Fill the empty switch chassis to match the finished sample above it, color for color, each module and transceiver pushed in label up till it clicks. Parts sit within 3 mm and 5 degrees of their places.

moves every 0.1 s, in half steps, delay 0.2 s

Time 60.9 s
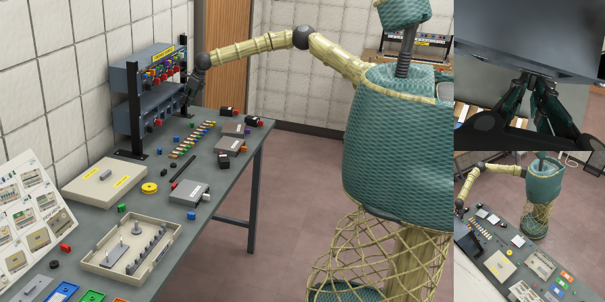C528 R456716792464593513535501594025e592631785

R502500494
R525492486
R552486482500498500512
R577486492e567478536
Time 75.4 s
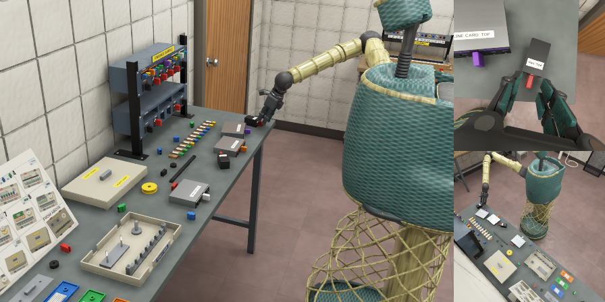C528 R552734782468593520552500586038e677641810

R500512500
R501510498
R499506497
R499502497
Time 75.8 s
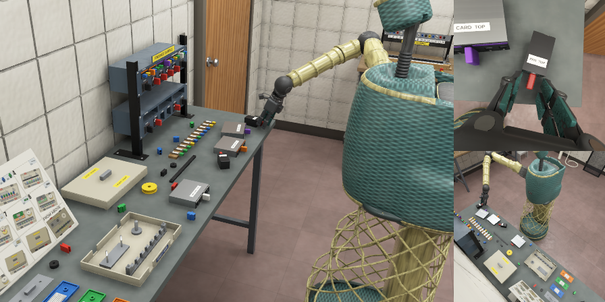C528 R552738782468593520552500586038e676641810

hold
hold
R500500500500500500462
hold
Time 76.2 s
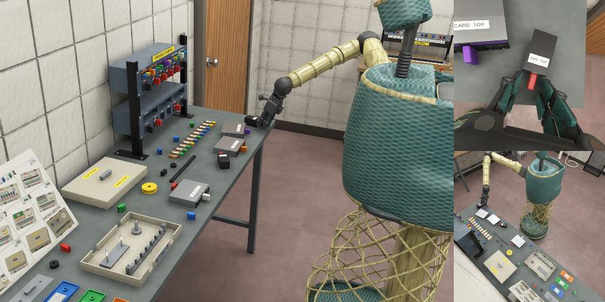C528 R552739782468593520552500586038e675641810

hold
hold
hold
hold
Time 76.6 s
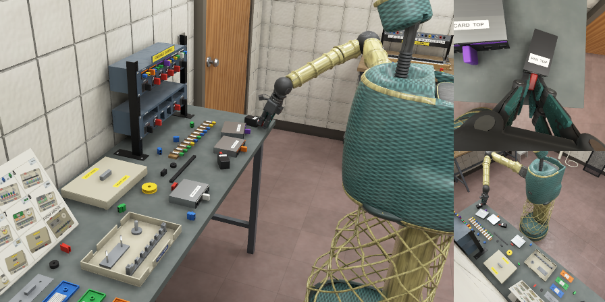C528 R552739782468593520552500586011e675641810

R498482499
R496454500
R486428503
R468416511
R448420511e464460494
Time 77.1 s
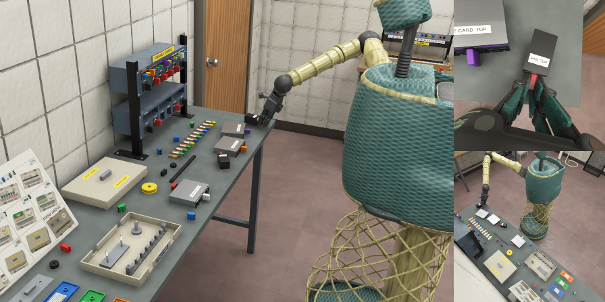C528 R552735783468593519552500586011e677641810

R433430505
R423448493502498501500
R417466477502496501500
R414484463502494501500
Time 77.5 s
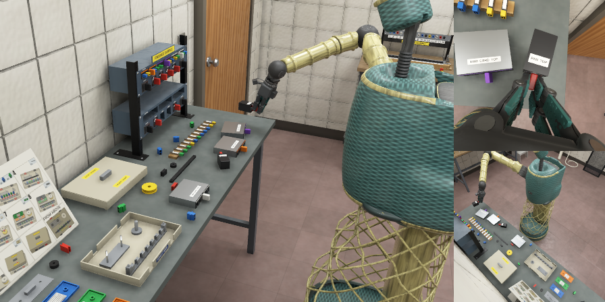C528 R542718784468593519552500586011e670632809

R411494458499494502500e402466480
R412498456499494502500e403476478
R414500457499492502500e405478474
R411500453499492502500e404480470
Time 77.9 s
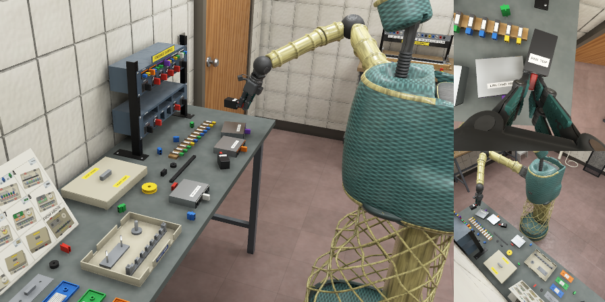C528 R523714778468593519549499587011e649621805

R410500451501494503500e405486468
R408500450501494503500e405490464
R404498450499492502500e407496462
R403500452499492502500e407500458
